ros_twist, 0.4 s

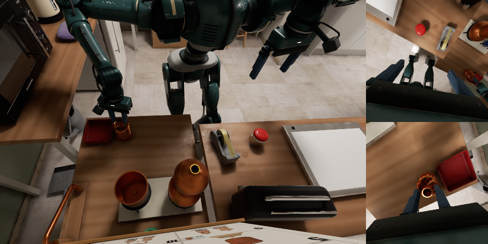R 243 -481 124, 11 -8 -99, -50 -86 1, 37. L 416 -12 420, 0 0 -100, 0 -100 0, 110. Base. Camera 688 -442 732, -48 29 -83, 37 92 10

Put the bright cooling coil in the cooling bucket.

right_twist: {linear: {x: 0.000, y: 0.000, z: -0.013}, angular: {x: 0.00, y: 0.00, z: 0.00}}
right_gripper: {position: 0.037}
left_twist: {linear: {x: 0.000, y: 0.000, z: 0.000}, angular: {x: 0.00, y: 0.00, z: 0.00}}
left_gripper: {position: 0.110}
cmd_vel: {linear: {x: 0.000, y: 0.000}, angular: {z: 0.000}}
